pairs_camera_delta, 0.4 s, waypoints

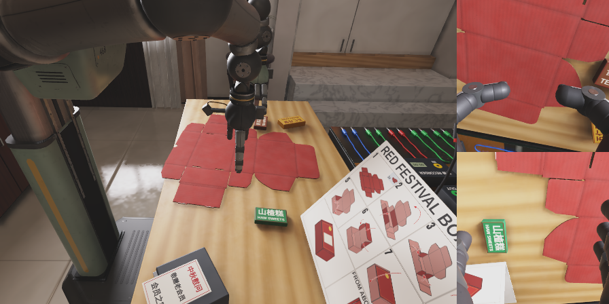R 27 -7 726, -4 80 60, 1 -60 80, 126, tips 0 -73 145, 23 71 147, 0 71 147, -23 71 147. L 94 -166 957, -3 90 44, 1 -44 90, 41, tips 0 30 129, 23 -102 130, 0 -28 130, -23 -102 130. Base. Camera 586, 3 -81 -58

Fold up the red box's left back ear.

R: position x=-2 y=-3 z=+2 rotation rx=-0.2 ry=+0.2 rz=-0.3 grip=-1 thumb thumb_x=+0 thumb_y=+0 thumb_z=+0 index index_x=+0 index_y=+0 index_z=+0 middle middle_x=+0 middle_y=+0 middle_z=+0 ring ring_x=+0 ring_y=+0 ring_z=+0 | L: position x=-2 y=-2 z=+2 rotation rx=-0.1 ry=+0.0 rz=-0.1 grip=+1 thumb thumb_x=+0 thumb_y=+0 thumb_z=+0 index index_x=+0 index_y=-1 index_z=-1 middle middle_x=+0 middle_y=-1 middle_z=+1 ring ring_x=+0 ring_y=-1 ring_z=-1 | base forward=-29 left=+78 turn_left=-3.4
